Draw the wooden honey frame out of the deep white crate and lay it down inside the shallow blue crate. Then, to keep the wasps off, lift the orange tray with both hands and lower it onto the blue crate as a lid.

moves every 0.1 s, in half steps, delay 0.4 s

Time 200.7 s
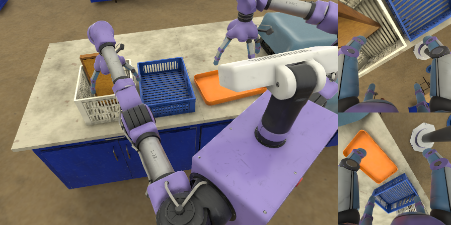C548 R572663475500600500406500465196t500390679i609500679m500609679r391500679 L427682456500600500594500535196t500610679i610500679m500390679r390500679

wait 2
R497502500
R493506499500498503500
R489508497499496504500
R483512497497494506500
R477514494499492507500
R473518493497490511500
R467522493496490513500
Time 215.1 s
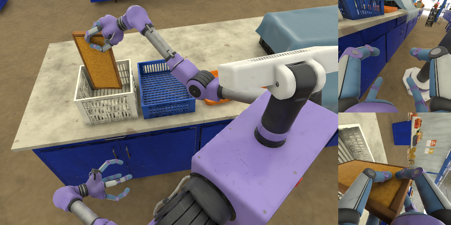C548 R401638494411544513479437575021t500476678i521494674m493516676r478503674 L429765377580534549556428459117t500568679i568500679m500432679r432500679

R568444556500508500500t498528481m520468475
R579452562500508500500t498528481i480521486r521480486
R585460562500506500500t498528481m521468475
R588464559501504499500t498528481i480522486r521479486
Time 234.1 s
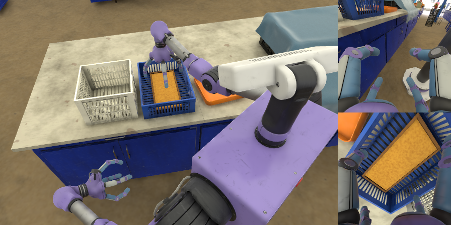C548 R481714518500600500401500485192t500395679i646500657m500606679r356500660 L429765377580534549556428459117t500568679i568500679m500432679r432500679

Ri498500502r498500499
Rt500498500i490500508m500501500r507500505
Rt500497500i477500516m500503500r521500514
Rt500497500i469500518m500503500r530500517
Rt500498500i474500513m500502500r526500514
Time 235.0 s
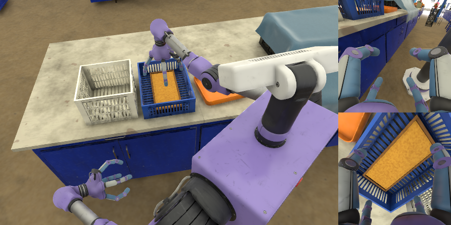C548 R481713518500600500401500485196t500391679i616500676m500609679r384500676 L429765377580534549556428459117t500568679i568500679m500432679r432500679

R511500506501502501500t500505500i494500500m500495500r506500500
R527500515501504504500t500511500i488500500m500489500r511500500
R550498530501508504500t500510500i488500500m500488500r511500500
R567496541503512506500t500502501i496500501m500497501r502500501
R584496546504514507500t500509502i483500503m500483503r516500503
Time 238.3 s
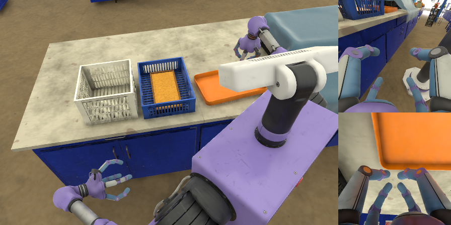C548 R612730564496597523414485548040t500468677i527500676m500527676r473500676 L429765377580534549556428459117t500568679i568500679m500432679r432500679

R500508500t500501500
R499516499i499500500m500499500r502500500
R499530499t500501500r501500500
R500540497r502500499
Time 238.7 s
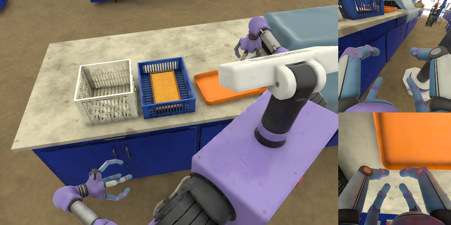C548 R612730564496597523414485548048t500466679i533500679m500533679r467500679 L429765377580534549556428459117t500568679i568500679m500432679r432500679

R500546497t500504498i495500498m500495498r506500497
R500542497t500501500i499500500m500499500r501500500
R500538500t500504498i495500498m500495498r505500498
R500534500t500500501i500500501m500500501r499500501
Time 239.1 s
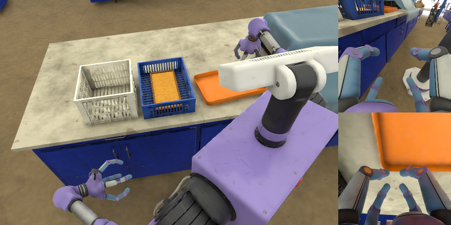C548 R612734564496597523414485548047t500467679i533500679m500533679r467500679 L429765377580534549556428459117t500568679i568500679m500432679r432500679

R500526500t500504498i494500497m500493497r506500497
R500516500t500498501i502500501m500502501r498500501
Rt500504498i493500497m500493497r507500497
R500504500t500508496i487500494m500487494r513500494
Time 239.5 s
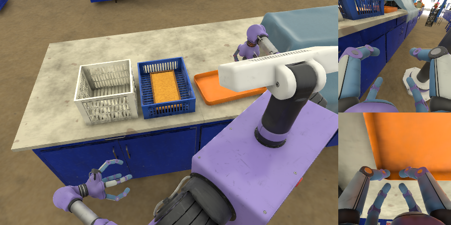C548 R612743563496597523414485548040t500470678i529500677m500530677r471500677 L429765377580534549556428459117t500568679i568500679m500432679r432500679

Rt500510495i484500492m500484492r516500492
Rt500512494i482500490m500482490r518500490
Rt500515492i479500487m500479487r521500487
Rt500512493i479502487m500481488r519499488
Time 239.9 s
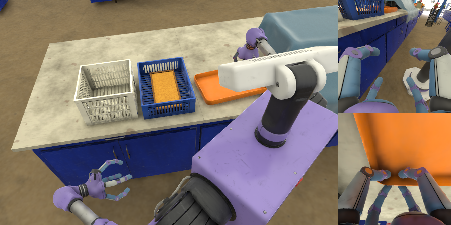C548 R612746563496597523414485548033t500473676i526500676m500525676r475500676 L429765377580534549556428459117t500568679i568500679m500432679r432500679

Rt500511494i480504487m501481487r520499487
Rm501481487
Ri481506487
hold
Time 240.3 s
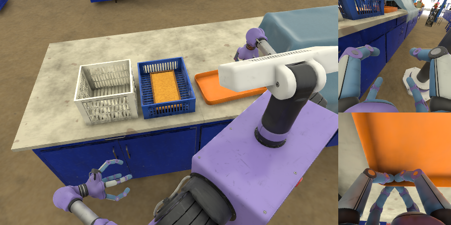C548 R612746563496597523414485548007t500486671i513496670m499512670r488501670 L429765377580534549556428459117t500568679i568500679m500432679r432500679

Rm501480486
Ri481506487
Rt500505497i490503494m500490493r511499493
Rt500500499i499500500m500499500r501500500
Rt500498500i502500500m500502500r498500500
Rt500496500i504500500m500504500r496500500
Rt500492502i509501502m500510502r490500502
Rt500486506i513502506m501516506r483499506
Rt500488506i514503506m501514506r485499506
Rt500492504i511503505m501510505r490499505
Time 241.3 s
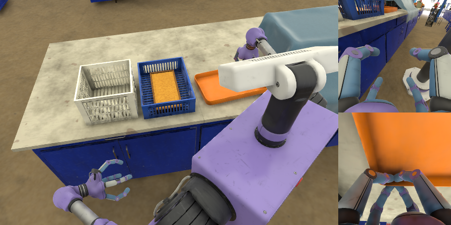C548 R612746563496597523414485548011t500484672i514496671m499514671r486501671 L429765377580534549556428459117t500568679i568500679m500432679r432500679

Rt500495502i507502503
R496500499500502500500m500503501r497500501
R492500497t500496502i503500501
R489500497
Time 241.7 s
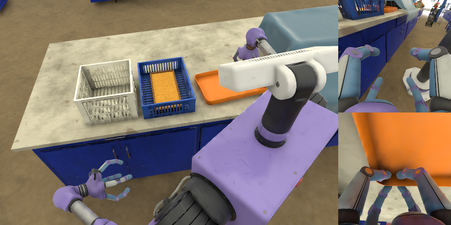C548 R612746563496597523414485548039t500470677i527498676m500529677r471501677 L429765377580534549556428459117t500568679i568500679m500432679r432500679

R490502499t500497501
hold
hold
hold
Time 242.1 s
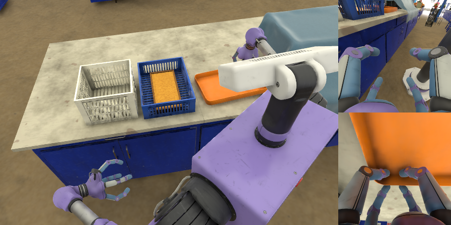C548 R611745563496597524414485549047t500467679i532500679m500533678r467500678 L429765377580534549556428459117t500568679i568500679m500432679r432500679

Rt500505500i495500500m500496500r504500500
hold
Rt500505500
Rt500505500i495500500m500496500r504500500
Rt500505500i495500500m500496500r504500500
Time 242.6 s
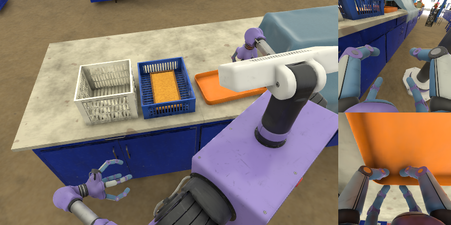C548 R610745563496597523414485549048t500465679i533500679m500533678r467500678 L429765377580534549556428459117t500568679i568500679m500432679r432500679

Rt500505500i495500500m500496500r504500500
Rt500505500i495500500m500496500r504500500
Rt500505500i495500500m500496500r504500500
Rt500505500i495500500m500496500r504500500
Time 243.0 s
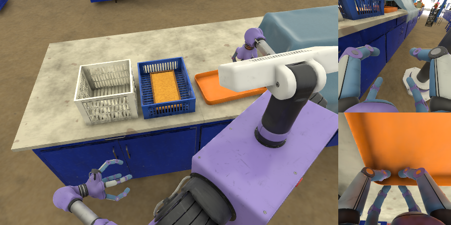C548 R610746563496597523414485549036t500473679i527500679m500528678r472500678 L429765377580534549556428459117t500568679i568500679m500432679r432500679

Rt500505500i495500500m500496500r504500500
Rt500499500i495500500m500496500r504500500
Ri494500499m500495500r505500500
Ri499500499m500495500r505500500
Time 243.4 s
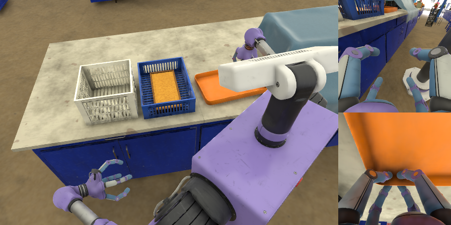C548 R610746563496597523414485549025t500479679i521500679m500524679r476500679 L429765377580534549556428459117t500568679i568500679m500432679r432500679

Rt500499500m500495500r505500500
Rt500501500m500495500r505500500
Rm500495500r505500500
Rm500494500r505500500
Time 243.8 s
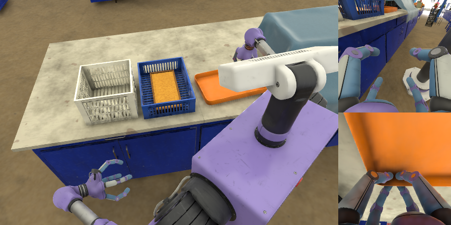C548 R610746563496597523414485549020t500479679i516499679m500519679r481500679 L429765377580534549556428459117t500568679i568500679m500432679r432500679

Rt500501500i499501500m500498499r502500499
Rt500511494i485501492m500484490r516500490
Rt500520487i471501481m500471478r529500478
Rt500521486i468501477m500468475r532500475
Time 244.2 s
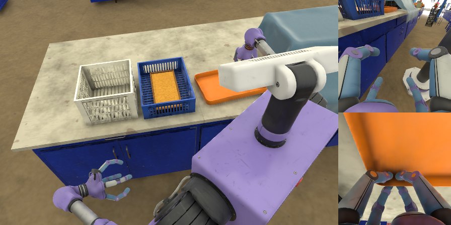C548 R610746563496597523414485549015t500480679i517499679m500514680r486500680 L429765377580534549556428459117t500568679i568500679m500432679r432500679

R500498500t500518489i472504480
Ri473506480
Rt500520487i470507477m500465472r534499473
Rm500465471r535499472
